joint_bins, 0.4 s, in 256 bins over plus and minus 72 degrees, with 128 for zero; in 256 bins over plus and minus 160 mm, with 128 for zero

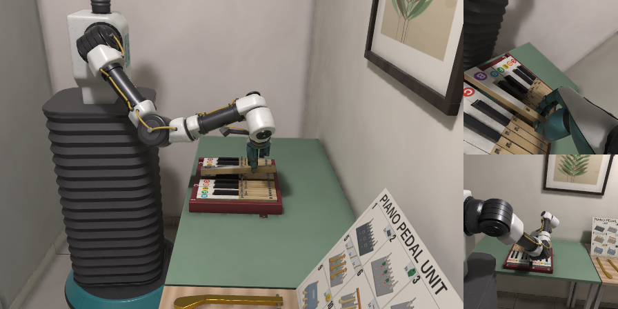R joints 36 30 77 69 -107 -78, 504 -334 87, 4 4 -100, 8 100 5, 8, tips 14 34 124, 23 57 125, 6 57 125, -10 43 56, -22 42 51. Torso joints 354. Base. Camera 334 -1485 665, 8 91 -42, 100 -8 2

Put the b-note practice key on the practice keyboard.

128 128 127 128 128 127 0 128 128 128 128 128 128 128 128 128 128 128 128 128 128 128 128 128 128 128
